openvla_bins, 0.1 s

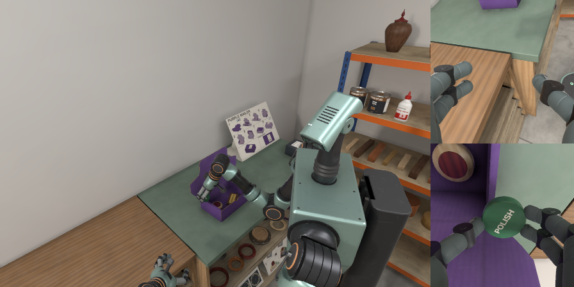R -50 258 1299, -31 72 62, -56 39 -73, 40, tips 0 -28 145, 12 31 147, -12 27 146. L -144 451 969, 24 3 97, 87 44 -23, 66, tips 0 42 146, 12 -40 146, -12 -41 147. Base. Camera 1008, -4 -86 -51

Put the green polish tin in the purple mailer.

141 125 140 131 129 125 50 128 128 128 128 128 128 128 128 128 128 128 128 128 128 128 134 128 128 128 128 128 128 128 128 128 128 128 128
